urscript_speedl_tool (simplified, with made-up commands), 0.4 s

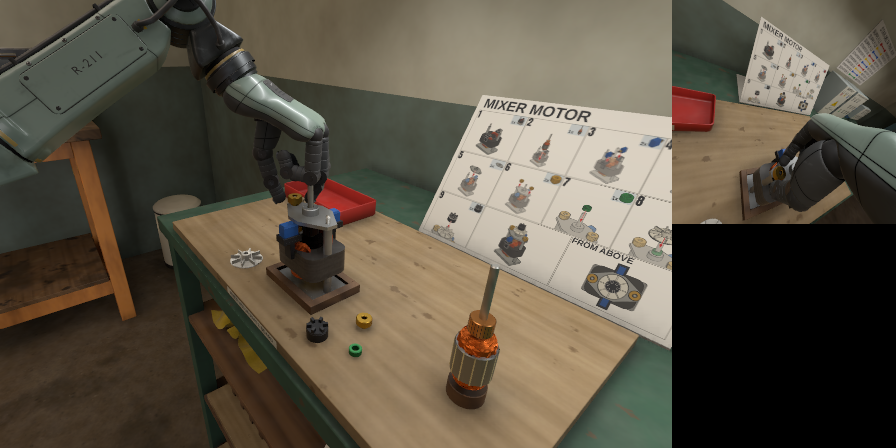R -56 194 507, 0 100 0, 100 0 -5, 14, tips 19 33 149, 21 79 150, 8 53 90, -13 49 79. Camera 350, 1 43 90, 100 -2 0

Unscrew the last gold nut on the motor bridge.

speedl(in_tool([0.000, 0.000, 0.003, 0.00, 0.00, 0.00]), a=5)
rq_move(247)
set_thumb([0.001, 0.018, 0.000])
set_index([0.002, -0.020, 0.001])
set_middle([0.000, 0.000, 0.000])
set_ring([0.000, 0.000, 0.000])
